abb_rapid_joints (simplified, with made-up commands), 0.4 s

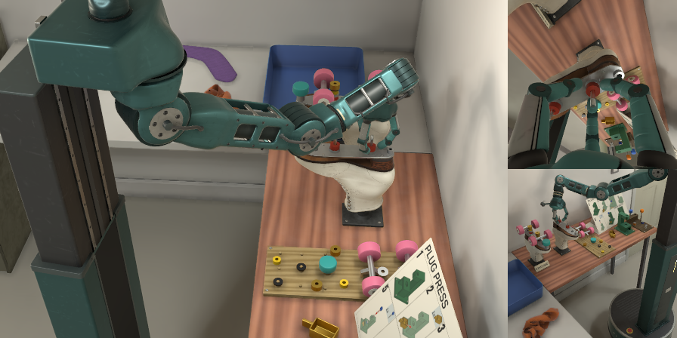R joints -43 56 50 40 -99 105, 446 441 249, 0 0 -100, 61 -79 0, 32, tips 0 -26 151, 20 11 151, -20 12 152. Torso joints 751. Base. Camera 466 -884 1261, -18 75 -64, 98 22 -2
MoveAbsJ [-43.3,55.7,50.2,40.4,-98.8,104.6], v10, fine, tool0;
g_MoveTo 31.9;
Set_thumb [0.0,-26.5,150.9];
Set_index [19.8,11.4,151.4];
Set_middle [-20.3,11.7,151.8];
Set_torso [750.8];
Set_base [0.0,0.0,0.0];

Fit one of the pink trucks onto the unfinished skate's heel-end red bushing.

g_MoveTo 40.7;
Set_thumb [0.0,-40.0,152.7];
Set_index [20.7,11.8,152.1];
Set_middle [-20.1,11.6,152.7];
